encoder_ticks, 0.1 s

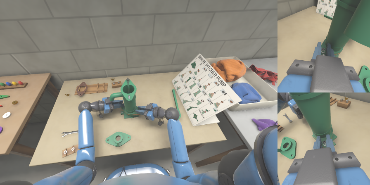R joints 0 -9 121 50 -74 -53, 479 -52 76, 49 73 -47, 83 -56 0, 19. L joints 6 8 97 68 -87 -72, 540 58 76, 26 -90 -35, -96 -27 1, 19. Torso joints 515. Base. Camera 106 -8 716, 63 -7 -78, -11 -99 0
2048,1948,3425,2614,1207,1446,19,2119,2144,3149,2822,1063,1229,19,515,0,0,2048

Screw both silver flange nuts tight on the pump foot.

2097,2056,3316,2731,1008,1304,19,2075,2030,3284,2722,1274,1358,19,515,0,0,2048
